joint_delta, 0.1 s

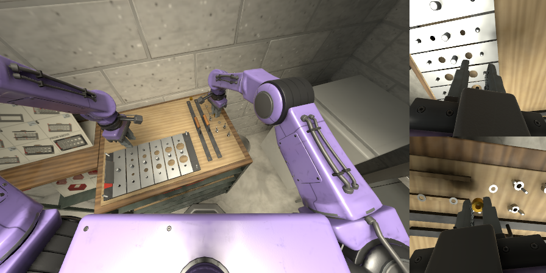R joints 112 -15 11 53 13 -68 94, 624 -62 63, 1 0 -100, -81 -58 -1, 19. L joints 159 9 -9 125 0 -39 94, 409 315 130, 0 0 -100, 100 -4 0, 28. Torso joints 789. Base. Head 0 58. Camera 120 0 631, 53 0 -85, 0 -100 0

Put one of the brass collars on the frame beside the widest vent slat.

R613519569651448537494492 L502500499501500499500500 T499 B500500500
